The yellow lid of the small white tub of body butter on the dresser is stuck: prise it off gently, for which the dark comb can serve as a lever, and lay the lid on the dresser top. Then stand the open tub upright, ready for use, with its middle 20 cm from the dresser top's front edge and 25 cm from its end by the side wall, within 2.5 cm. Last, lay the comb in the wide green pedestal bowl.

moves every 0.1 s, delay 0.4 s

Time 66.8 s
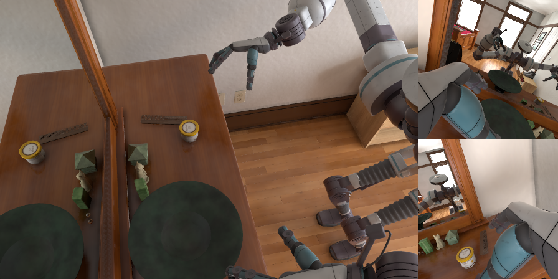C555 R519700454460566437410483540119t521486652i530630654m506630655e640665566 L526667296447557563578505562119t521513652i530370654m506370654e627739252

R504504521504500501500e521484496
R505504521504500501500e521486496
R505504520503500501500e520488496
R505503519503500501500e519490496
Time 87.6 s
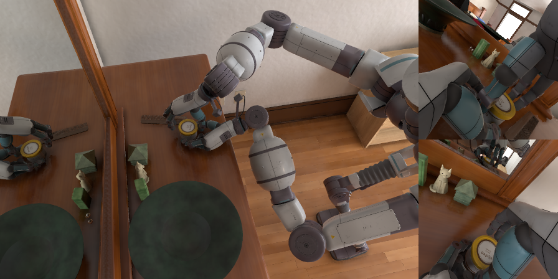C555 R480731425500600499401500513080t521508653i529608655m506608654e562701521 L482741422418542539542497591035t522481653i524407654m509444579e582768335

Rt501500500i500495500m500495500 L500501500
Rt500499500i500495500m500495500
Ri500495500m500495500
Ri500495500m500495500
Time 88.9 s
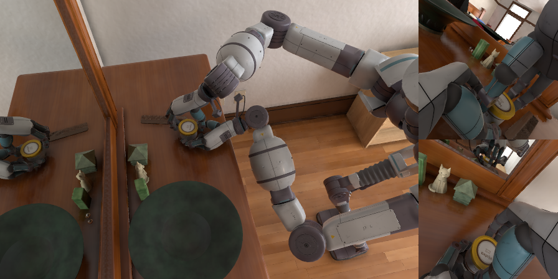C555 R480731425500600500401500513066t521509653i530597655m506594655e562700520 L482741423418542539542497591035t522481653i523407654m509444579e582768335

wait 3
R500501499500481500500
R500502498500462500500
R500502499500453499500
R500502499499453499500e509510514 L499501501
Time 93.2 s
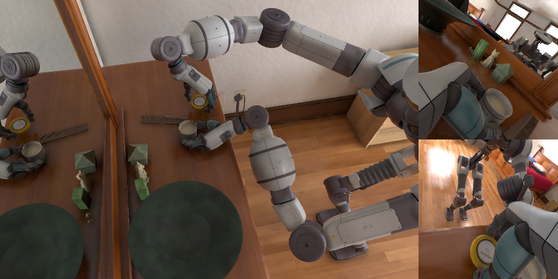C555 R492736454500600500587500451062t522511653i531595655m506592654e560697516 L482741422418542539542497591035t523481653i523406654m509444579e582768334

hold
hold
R499504500t502537494i498478495m500489497
R499500500t501527497i499484497m500492498
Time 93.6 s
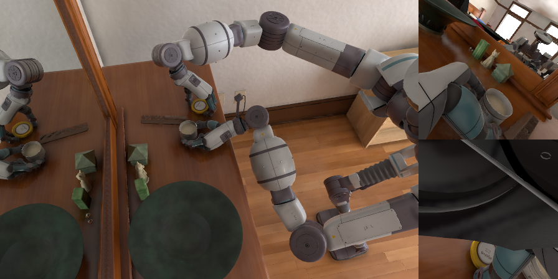C555 R492739454500600500587500451062t522511653i531595654m506592654e560699516 L482741422418542539542497591035t523481653i522407654m509444579e582768334

R499499500t500509500i500494500m500497500
Rt500499500i501500500m501500500
Rm501500500
Ri500500499m500501500
Rt500501500i500501500
Rt500498500i499503500m500503500
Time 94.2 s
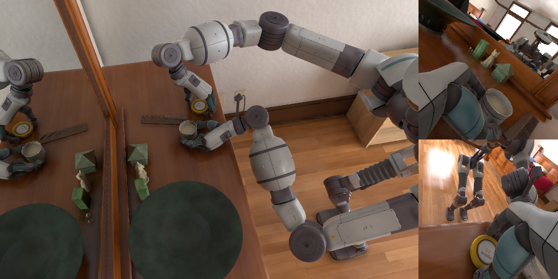C555 R492739454500600500587500451064t522510653i531596655m505593655e560699516 L482741422418542539542497591035t523481653i523407654m509444579e582768334

Rt500496499i499509500m500509499
Rt500495500i499511500m500515499
Rt500498500i499507500m500510500
Rt500502500
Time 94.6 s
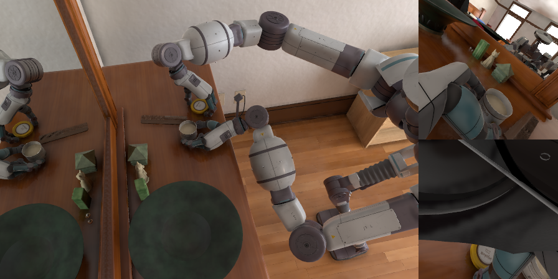C555 R492739454500600500587500451067t522508653i532597654m505594655e560699516 L482741422418542539542497591035t523481653i523407654m509444579e582768334

Rt500504500
R499498500t500504500
R499483500e499489497
R499467498e500482495
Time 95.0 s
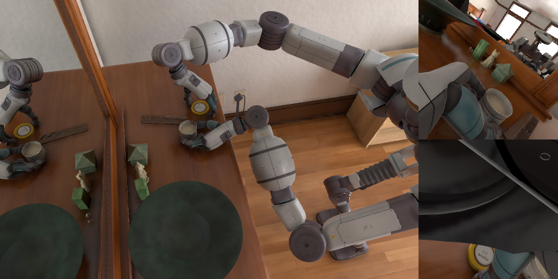C555 R492739454500600500587500451083t522504653i530607654m506608654e560699516 L482741422418542539542497591035t523481653i523407654m509444579e582768334

R497461489e496479487 Lt503460490
R493468478e492479478
R488482465e488483468
R485494457
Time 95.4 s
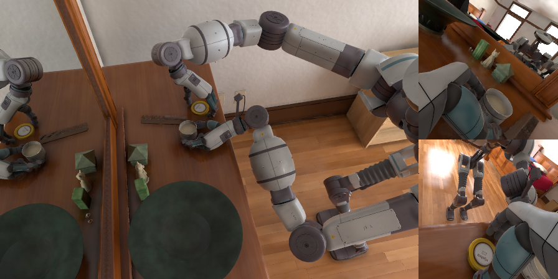C555 R492734454500600500587500451079t522508653i530607654m506607654e560695515 L482741422418542539542497591035t523481653i523407654m509444579e582768334

R484500453
R485503455
R487508462e488500464
R491515472 Le499501500
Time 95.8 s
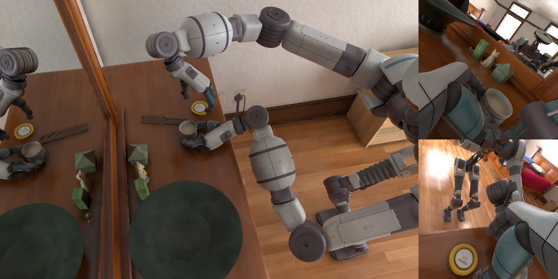C555 R488723444500600500587500451079t522508653i530607654m506607654e555689503 L482741422418542539542497591035t522481653i523407654m509444579e582768334

R495521485 L500501501
R497521495
R500517501 L500501501
hold
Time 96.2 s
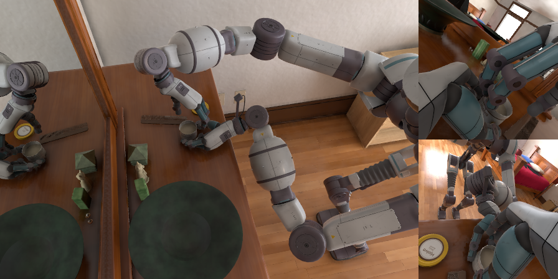C555 R483726427501600500587500451079t522508653i530607654m506607654e550690488 L482741422418542539542497591035t522481653i523407655m509444579e581768335

R500502500
Rt500503500i500497500m500498500 L499501500
Rt500506500i500494500m500495500
Rm500495500
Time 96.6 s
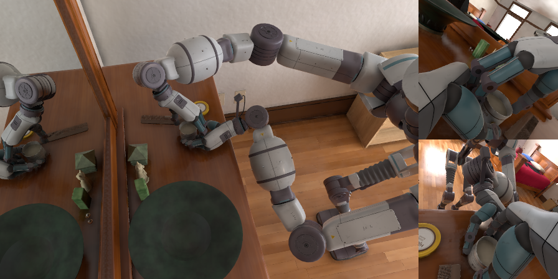C555 R482732424500600500587500451079t522508653i530607654m506607654e549692487 L482741422418542539542497591035t522481653i523407655m509444579e581768334

Rt499505500i500494500m500495500
Rt499504500i500495500m500495500
Rt500504500i500495500m500495500
Rt500504500i500495500m500495500
Rt500499500i500495500m500495500
